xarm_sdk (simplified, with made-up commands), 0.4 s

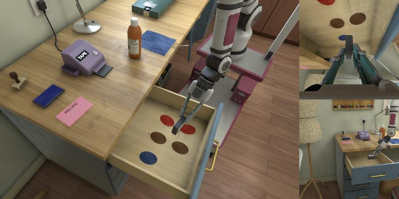R 738 19 219, 57 -6 -82, 6 100 -3, 22. Camera 1197 125 856, -53 -33 -78, -58 81 5
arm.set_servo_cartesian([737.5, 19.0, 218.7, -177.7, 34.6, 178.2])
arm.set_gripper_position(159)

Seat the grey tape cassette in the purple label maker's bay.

arm.set_servo_cartesian([747.2, -20.7, 306.9, -175.2, 33.6, 166.6])
arm.set_gripper_position(118)
